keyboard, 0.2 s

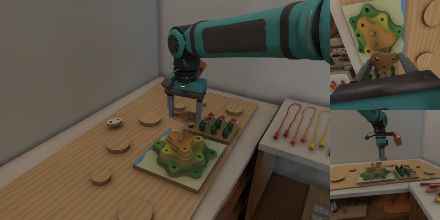R 56 413 707, 0 100 0, -91 0 41, 74. Camera 503, 0 49 87, 100 1 0

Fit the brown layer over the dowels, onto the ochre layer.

> a9 s23 e13 x10
